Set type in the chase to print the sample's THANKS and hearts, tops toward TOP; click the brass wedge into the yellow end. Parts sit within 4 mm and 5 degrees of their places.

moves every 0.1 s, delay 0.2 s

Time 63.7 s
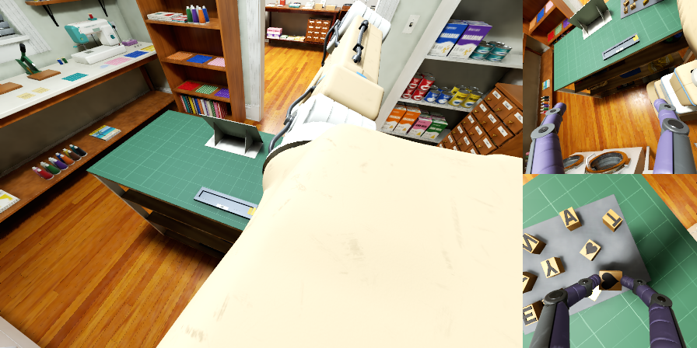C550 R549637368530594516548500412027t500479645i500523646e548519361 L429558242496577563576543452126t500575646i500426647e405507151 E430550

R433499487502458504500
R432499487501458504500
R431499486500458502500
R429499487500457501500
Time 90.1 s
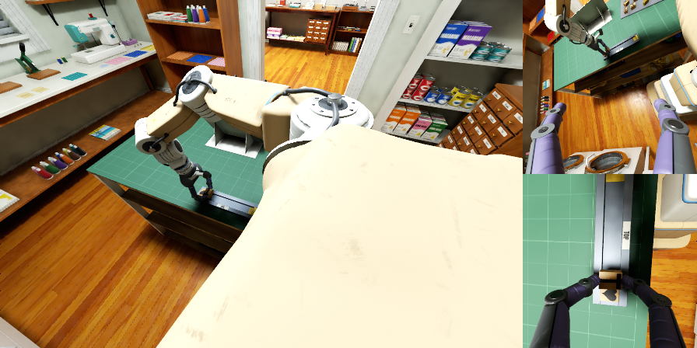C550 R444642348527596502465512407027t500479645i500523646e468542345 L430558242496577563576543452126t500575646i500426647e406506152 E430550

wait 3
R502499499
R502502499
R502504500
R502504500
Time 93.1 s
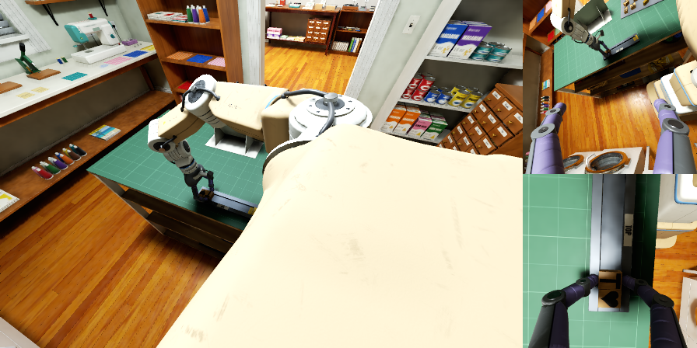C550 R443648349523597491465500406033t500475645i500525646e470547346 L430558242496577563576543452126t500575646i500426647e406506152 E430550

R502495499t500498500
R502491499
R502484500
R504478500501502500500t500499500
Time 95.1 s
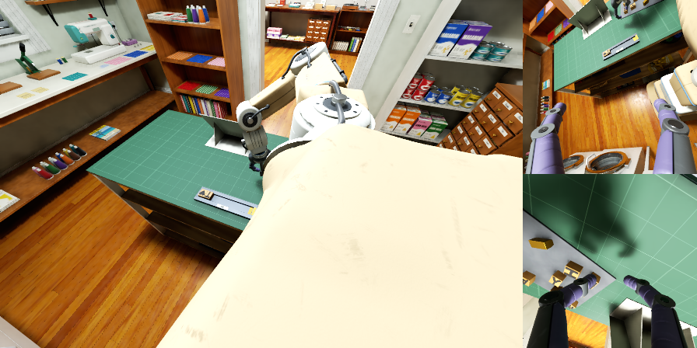C550 R504637375515595528401515504040t500472645i500528647e534537367 L430558242496577563576543452126t500575646i500426647e405506151 E430550

R533508512506517507500
R523509508505512506500
R512506504503506504500
R506503501e502498499
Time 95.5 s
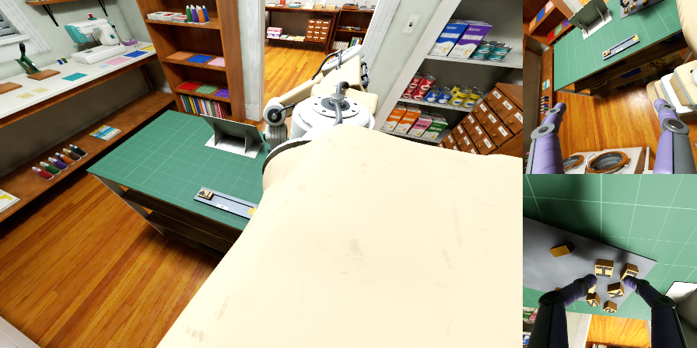C550 R522639383516594529407505536040t500472645i500528647e551537361 L430558242496577563576543452126t500575646i500426647e405506151 E430550

R502501500501501501500e499498501
R501499499e498498501
hold
hold
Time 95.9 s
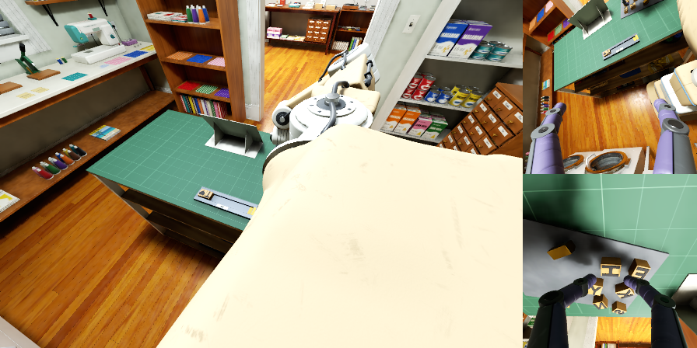C550 R525642385514594531409500542040t500472645i500528647e553536360 L429558242496577563576543452126t500575646i500426647e405506151 E430550

hold
hold
R499498498
hold
hold
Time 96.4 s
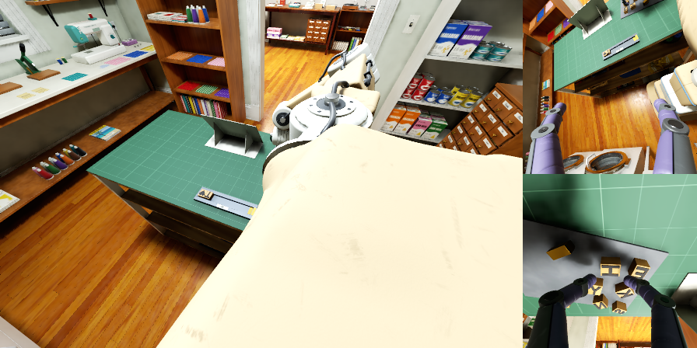C550 R525642385514594531409500542040t500472645i500528647e553536360 L429559242496577563576543452126t500575646i500426647e405507151 E430550

R500499499
hold
hold
hold
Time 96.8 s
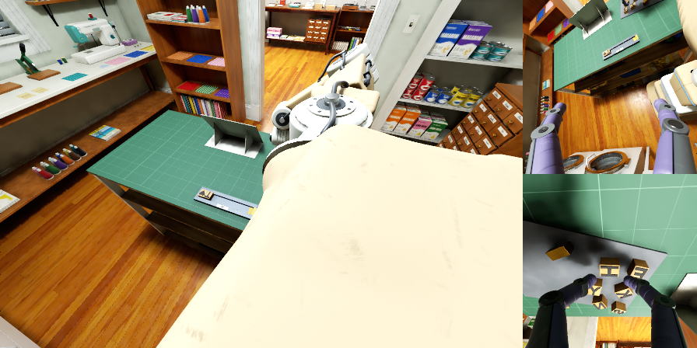C550 R525642385514594531409500542040t500472645i500528647e553536360 L429558242496577563576543452126t500575646i500426647e405507151 E430550

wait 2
R502501500
R502505501
R502509501
R501512500
R501510499
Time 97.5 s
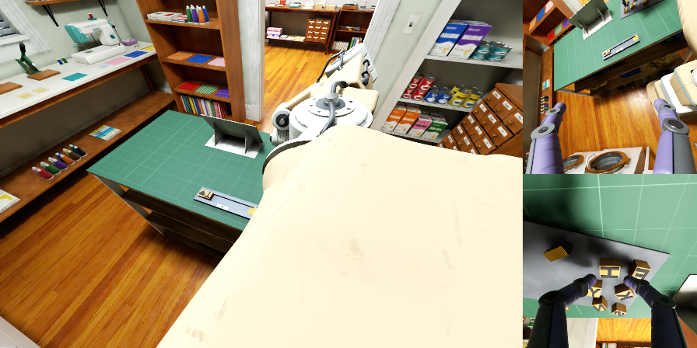C550 R525644385514594531409500542040t500472645i500528647e552536361 L429558242496577563576543452126t500575646i500426647e405507151 E430550

R501507499
hold
hold
hold
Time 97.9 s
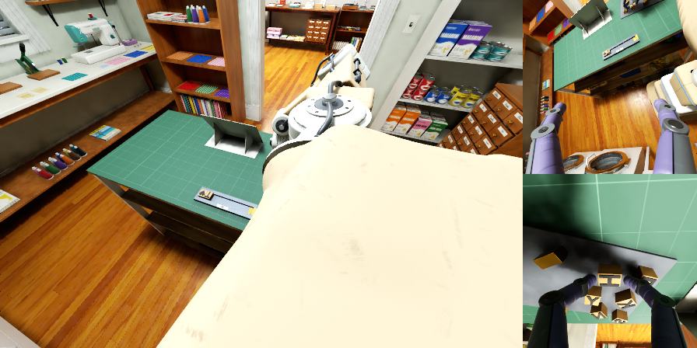C550 R525648385514594531409500542040t500472645i500528647e548537362 L430559242496577563576543452126t500575646i500426647e405507151 E430550

Rt500510501i500494500
hold
Rt500504500
Rt500504499i500492498
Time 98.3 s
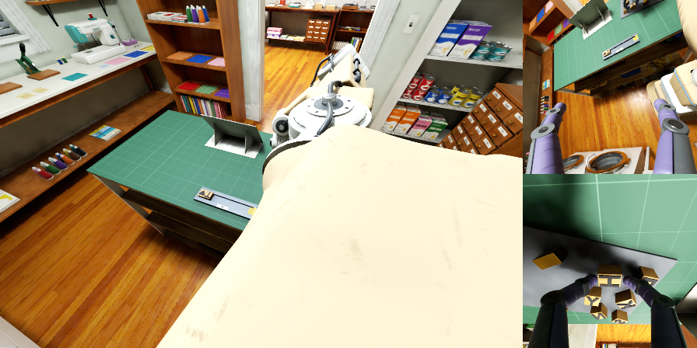C550 R525648385514594531409500542037t500473646i500527647e548537363 L430558242496577563576543452126t500575646i500426647e405507151 E430550

Rt500514494i500477491
Rt500524489i500465483
Rt500527487i500462481
Rt500527487i500462481
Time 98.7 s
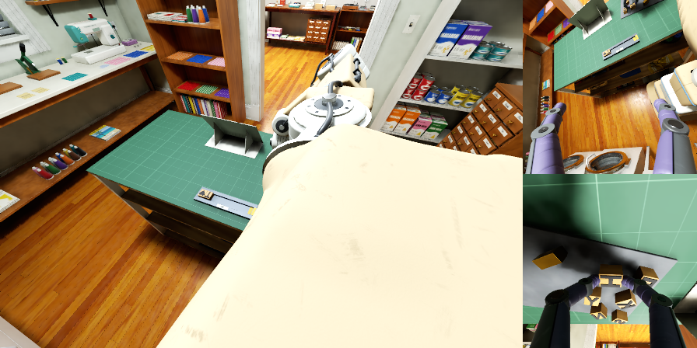C550 R525648385514594531409500542028t500478646i500523646e548537363 L429558242496577563576543452126t500575646i500426647e405507151 E430550

Rt500526488
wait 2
R501495498
R500490498500499500500
R499483498500498500500e507495497
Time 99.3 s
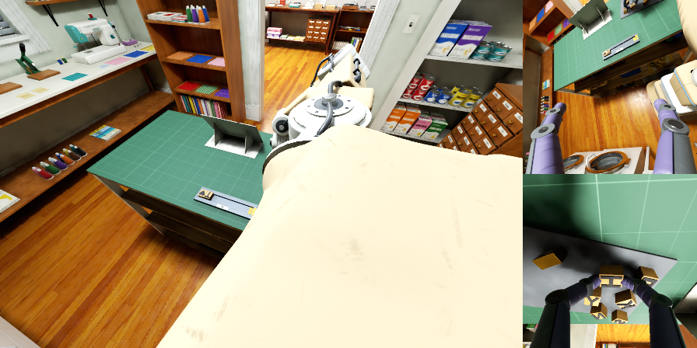C550 R525648385514594531409500542027t500480645i500523646e548537363 L430558242496577563576543452126t500575646i500426647e405507151 E430550

R495477496500497500500
R487476491500492499500
R475478486500485499500
R462486479500476499500
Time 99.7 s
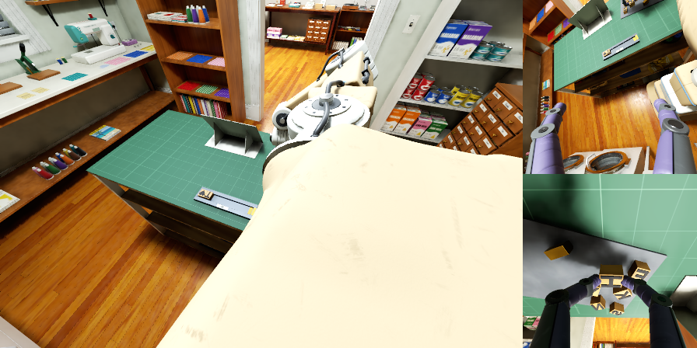C550 R524641384513594531408500538027t500480645i500523646e552535361 L429558242496577563576543452126t500575646i500426647e405507151 E430550

R452493473500469500500
R446498469499464500500
R443499467499463500500
R440498466500461499500
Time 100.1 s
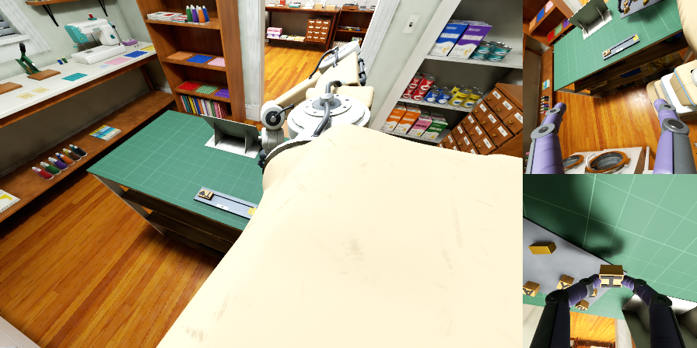C550 R506637376502594534400501502027t500480645i500523646e548535363 L429559242496577563576543452126t500575646i500426647e405507151 E430550

R439498466501461498500
R439499466502461497500
R440499466503462496500
R443502467504464497500e442508497
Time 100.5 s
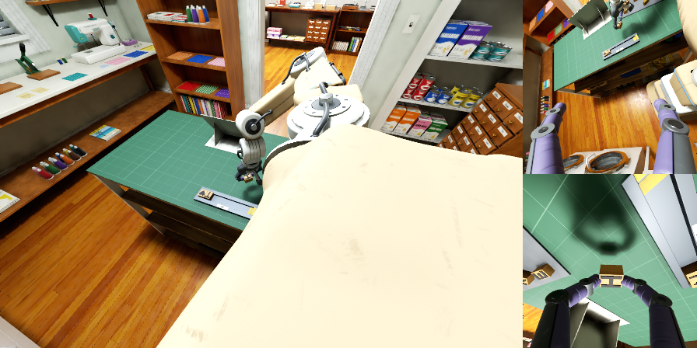C550 R481637362486594531414504449027t500480645i500523646e531539367 L430558242496577563576543452126t500575646i500426647e405506151 E430550

R447505470504467498500
R458507476503473499500
R469507481502480500500
R482505489501488500500
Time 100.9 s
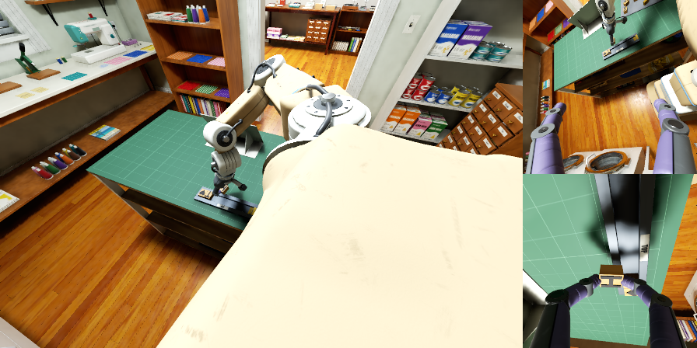C550 R458638350476594526450511414027t500480645i500523646e508543366 L430558242496577563577543452126t500575646i500426647e406506152 E430550

R491503494501494500500
R498501497500498500500
R500500498
R501499499500500501500
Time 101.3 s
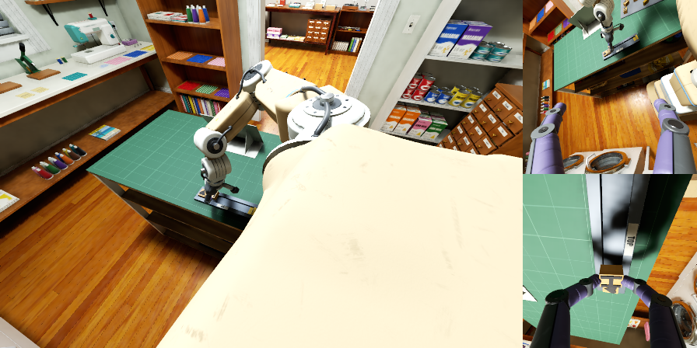C550 R450641346473593523464513408027t500480645i500523646e500545364 L430558242496577563576543452126t500575646i500426647e406506152 E430550

hold
hold
hold
hold
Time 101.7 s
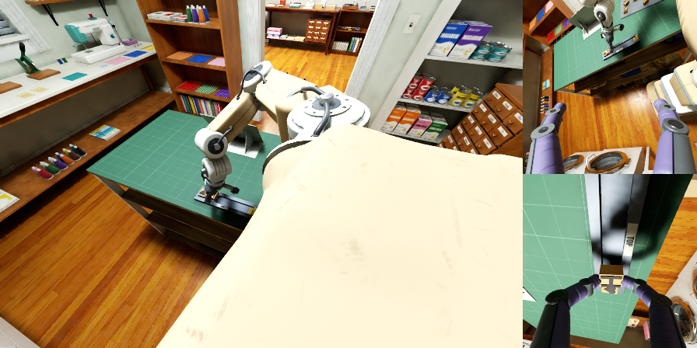C550 R450641345472593523464512407027t500480645i500523646e500546364 L430558242496577563576543452126t500575646i500426647e406506152 E430550

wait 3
R501499500
R501501500
R501503501
R501504501
R501505500
R501504499
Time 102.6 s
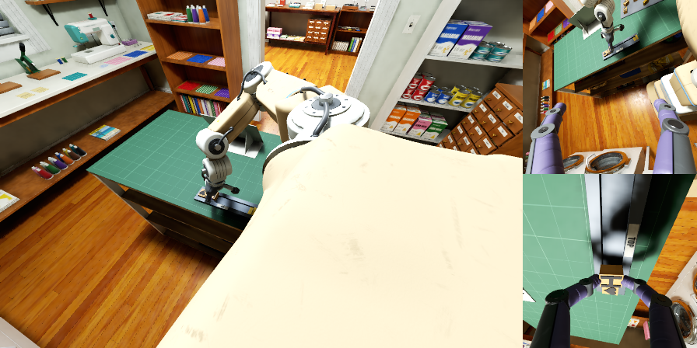C550 R450642346472593523464512407027t500480645i500523646e501546364 L430558242496577563576543452126t500575646i500426647e405506152 E430550

R501504499
R500502498
R499501496
R499500496498500500500
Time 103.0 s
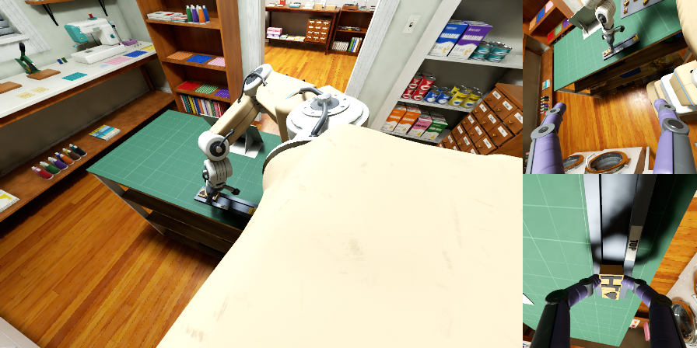C550 R450645346472593523464512407027t500480645i500523646e501547364 L430558242496577563576543452126t500575646i500426647e405506152 E430550

R500500499495500502500
R501501500493500503500
R501502501492500503500
R500502501493500503500
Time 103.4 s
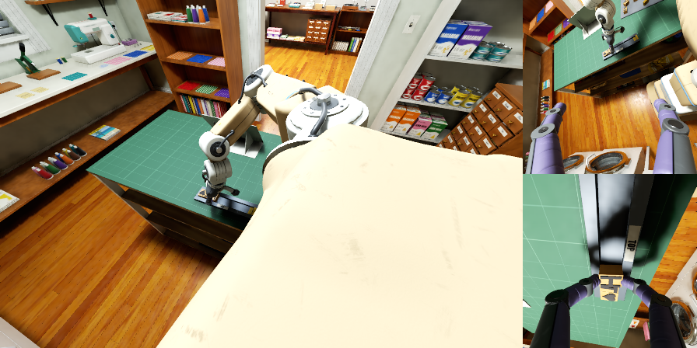C550 R450646346472594522464511407027t500479645i500523646e502547364 L430558242496577563576543452126t500575646i500426647e406506152 E430550

R499502501
R500502500
hold
hold
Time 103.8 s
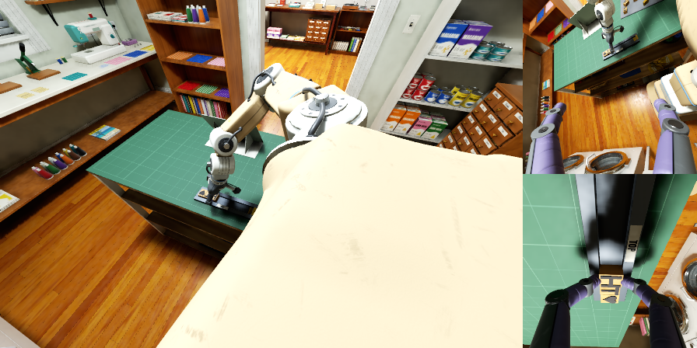C550 R450647347468594512464500407027t500479645i500523646e508547366 L430558242496577563576543452126t500575646i500426647e405506151 E430550

R501499499
hold
Rt500514495i500479493
Rt500499500i500499500
Rt500498500i500502500
Rt500496500i500504500
Rt500493500i500506500
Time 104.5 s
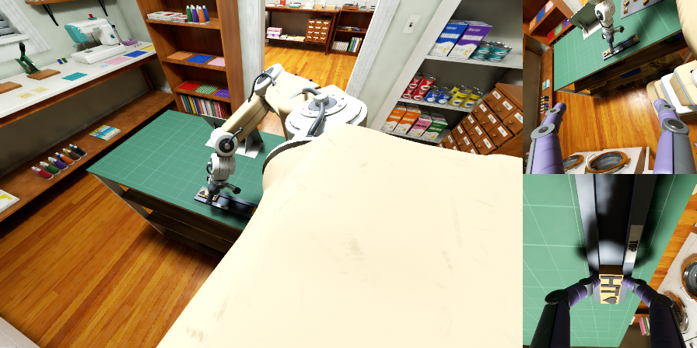C550 R450648347468594512464500407029t500478646i500524646e508547366 L430558242496577563576543452126t500575646i500426647e405506152 E430550

Rt500492500i500506500
Rt500492500i500506500
Ri500506500
Rt500499501i500505501
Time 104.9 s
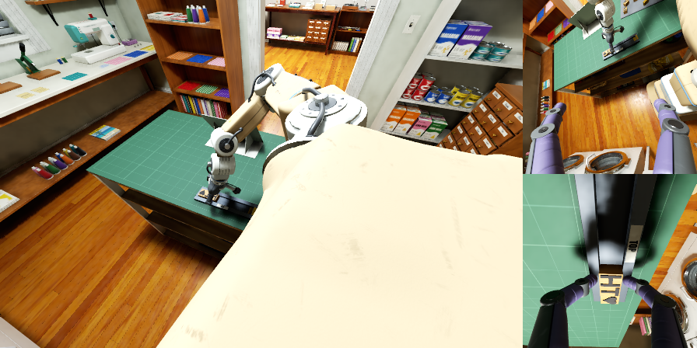C550 R450648347468594512464500407039t500472646i500528646e508547366 L430558242496577563576543452126t500575646i500426647e405506152 E430550

Rt500502501e504507499
Re510515498
Ri500502501e511517497
Ri500501501e510517496
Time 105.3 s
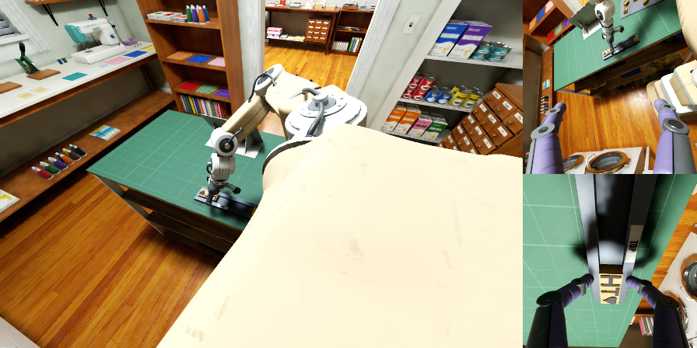C550 R450648347468594512464500407047t500468646i500532646e509548366 L430558242496577563576543452126t500575646i500426647e405506152 E430550

Re510516496
Re509517495
Ri500500501e509518494
Ri500499500e509519493
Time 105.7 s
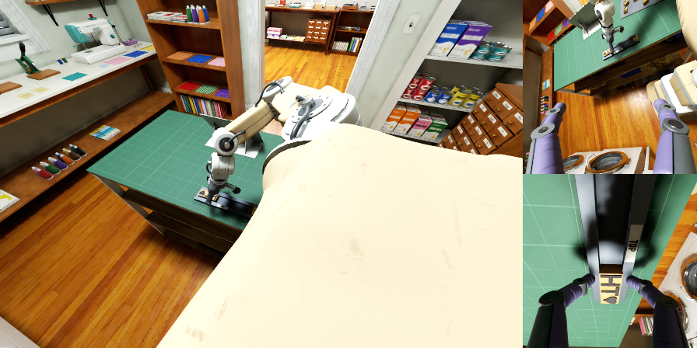C550 R450648347468594512464499407046t500470646i500532647e514555365 L430558242496577563576543452126t500575646i500426647e405506152 E430550

Re508519492
Ri500499500e508520491
Ri500499500e508521490
Ri500498500e507522488
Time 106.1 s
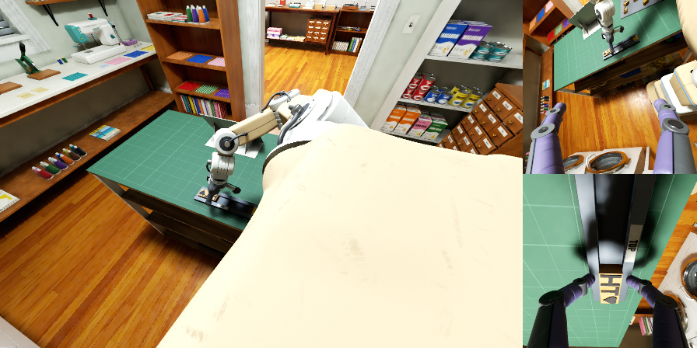C550 R450648347468594512464499407046t500470646i500532647e518562362 L430558242496577563576543452126t500575646i500426647e405506152 E430550

Re507524486
R501498499e504519488
R501494499e500507495
R501488499501500500500i500498500e496497502
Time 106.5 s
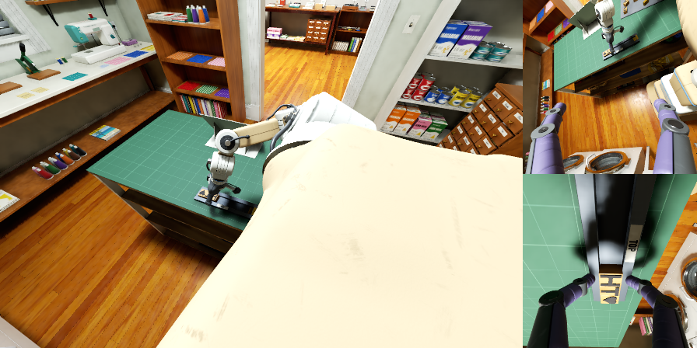C550 R450648347468594512464499407045t500470646i500532647e522570358 L430558242496577563576543452126t500575646i500426647e405506152 E430550

R502481500501499500500
R505477501502497499500i500499500
R511476504503493499500
R519482508505487498500
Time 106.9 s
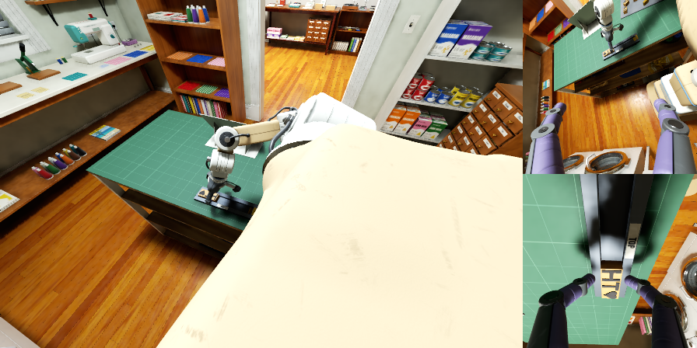C550 R450644347468594512464500407043t500470646i500530647e523570358 L430558242496577563576543452126t500575646i500426647e405506152 E430550

R529489512508481496500e526478509
R539495517511474495500
R549498522514467493500
R556499524516462490500
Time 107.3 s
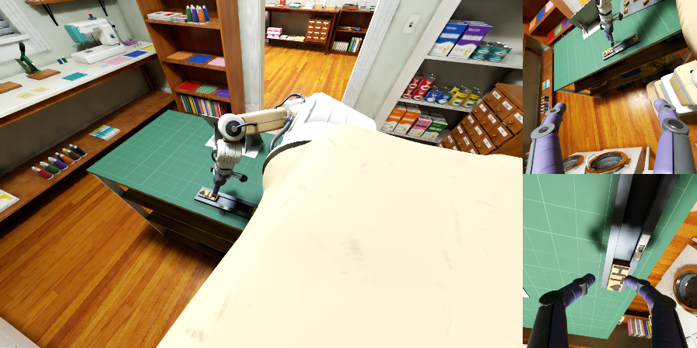C550 R458637350468594514481508402043t500470646i500529647e529562362 L430558242496577563576543452126t500575646i500426647e405506152 E430550

R561498526519459486500
R564498529520456483500
R564498529518457482500
R564498529515457481500
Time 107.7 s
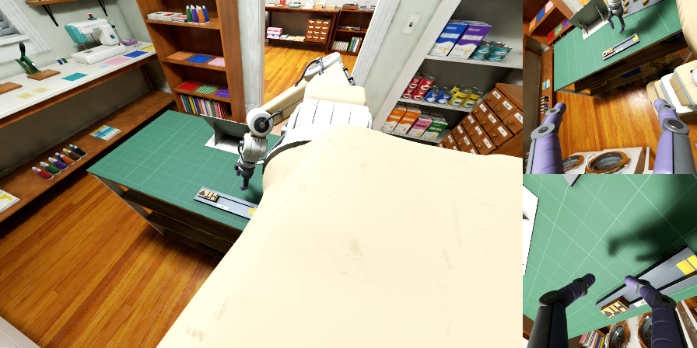C550 R477637359472594519527526407043t500470646i500529647e540537365 L430558242496577563576543452126t500575646i500426647e405506151 E430550

R567498530513455481500
R566498530511455483500
R566498530510454486500
R566498530509454489500
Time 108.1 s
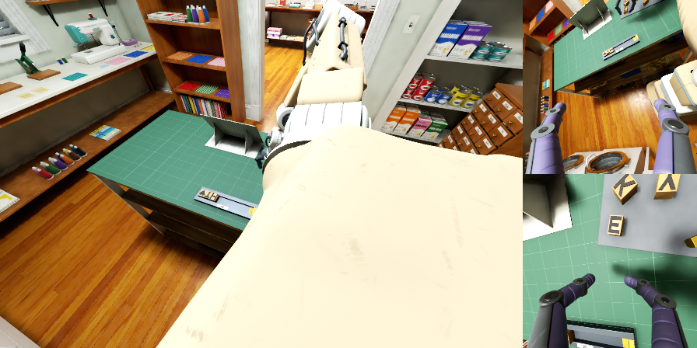C550 R507637374484595528586527458043t500470646i500529647e537517365 L430559242496577563576543452126t500575646i500426647e405507152 E430550

R566498531507454493500
R564499530506454495500
R562499529506456497500
R555500525505461497500
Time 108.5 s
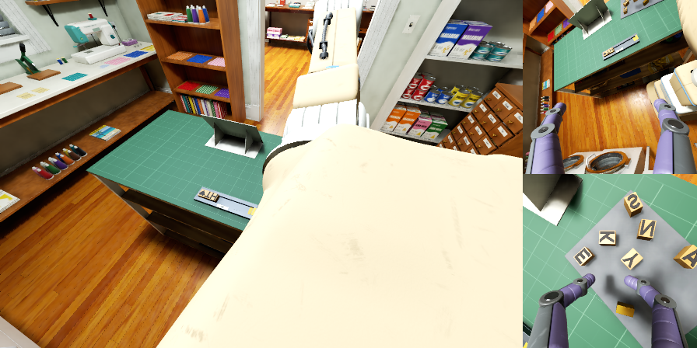C550 R535637387481594528597513523043t500470646i500529647e538516364 L430558242496577563576543452126t500575646i500426647e405507151 E430550

R548503521505466497500
R537507516505474498500
R525509511505482499500
R515509506504488499500
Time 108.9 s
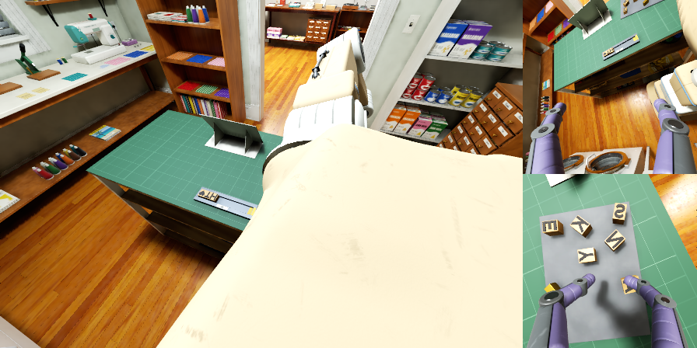C550 R558638398472594520569505572043t500470646i500529647e546532363 L429558242496577563576543452126t500575646i500426647e405507151 E430550

R507506503503495499500
R503503501502498500500
R501500501
hold
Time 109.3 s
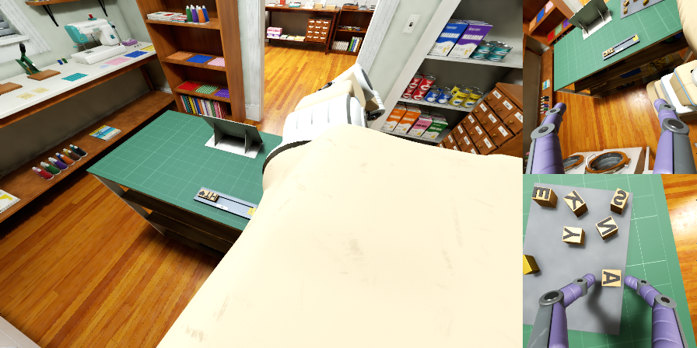C550 R565642401470594518553501585043t500470646i500529647e554546358 L429558242496577563576543452126t500575646i500426647e404507151 E430550

hold
hold
hold
hold
hold
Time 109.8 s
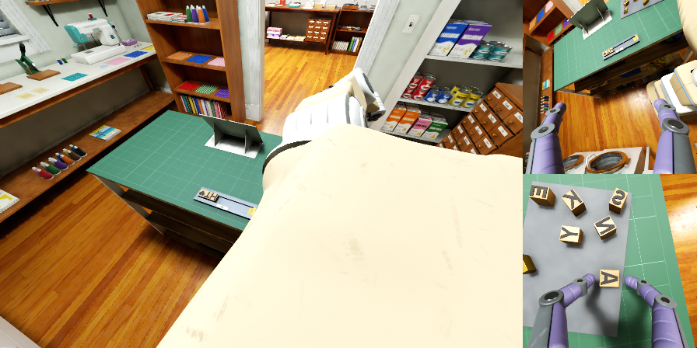C550 R565642402469593518553501585043t500470646i500529647e555547357 L429558242496577563576543452126t500575646i500426647e405507151 E430550

hold
R500501498
R500505498
R501510498
R501512499
R501510499
R500507498
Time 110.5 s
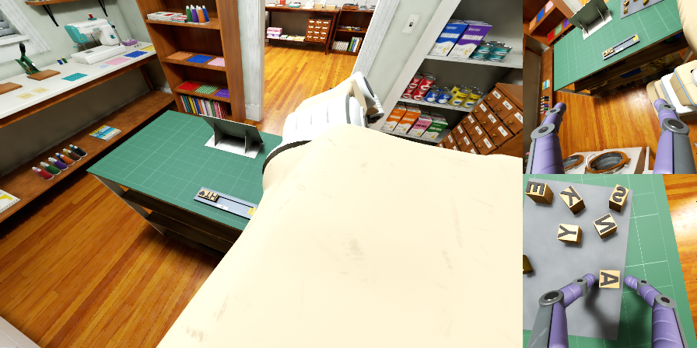C550 R565645401469593518553501585043t500470646i500529647e556550356 L429558242496577563576543452126t500575646i500426647e405507151 E430550

R500503498
hold
hold
hold
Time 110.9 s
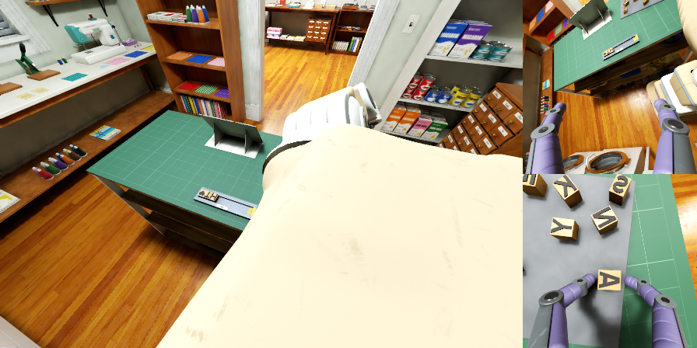C550 R565649402469593518553501585043t500470646i500529647e558554354 L429558242496577563576543452126t500575646i500426647e404507151 E430550

Rt500511500i500489500
Rt500508498i500489497
Rt500505500i500496500
Rt500505498i500493498
Rt500516495i500479493
